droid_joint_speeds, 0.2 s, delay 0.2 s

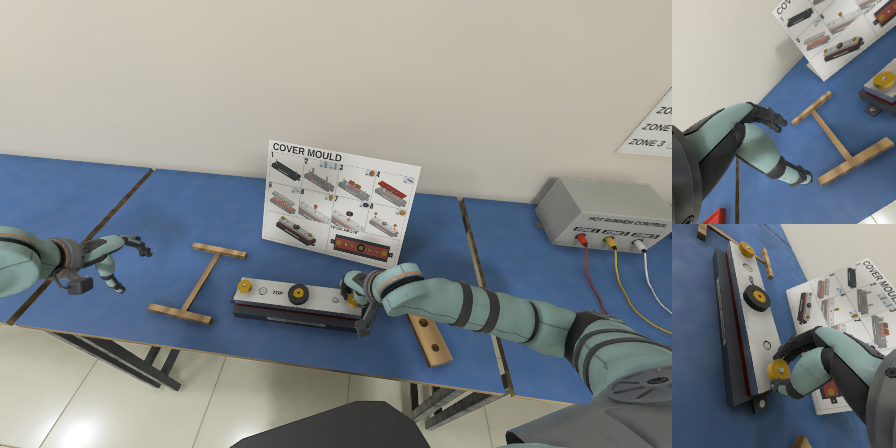R joints 19 46 -46 127 42 -85 72, 370 -148 73, -1 1 -100, 95 31 0, 21, tips 6 22 103, 22 54 105, 6 58 105. L joints 48 75 -56 107 78 -49 41, 500 275 171, 1 -7 -100, -92 39 -4, 70, tips 13 2 104, 20 -81 105, 5 -81 106. Torso joints 320. Base. Head -16 45. Camera 99 -21 649, 64 -19 -74, -27 -96 2

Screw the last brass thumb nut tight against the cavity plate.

[-0.07, -0.25, 0.06, 0.00, -0.04, -0.52, 0.43, 0.92, 0.010, 0.000, 0.000, 0.000, 0.000, 0.000, 0.000, 0.000, 0.000, 0.00, 0.00, 0.00, 0.00, 0.00, 0.00, 0.00, 0.14, 0.000, 0.000, 0.000, 0.000, 0.000, 0.000, 0.000, 0.000, 0.000, 0.000, 0.000, 0.000, 0.00, 0.00, 0.00]
